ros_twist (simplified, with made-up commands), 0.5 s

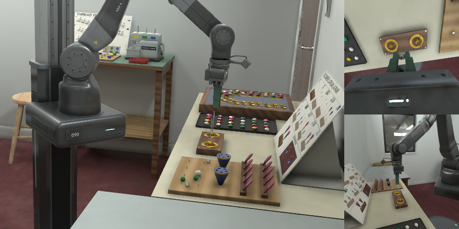R 386 341 138, 1 0 -100, 64 -77 1, 16. Base. Camera 1569 -739 538, -77 58 -27, 59 81 6

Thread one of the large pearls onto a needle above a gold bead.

twist: {linear: {x: -0.062, y: 0.043, z: -0.038}, angular: {x: -0.01, y: 0.00, z: 0.14}}
gripper: {position: 0.000}
cmd_vel: {linear: {x: 0.000, y: 0.000}, angular: {z: 0.000}}
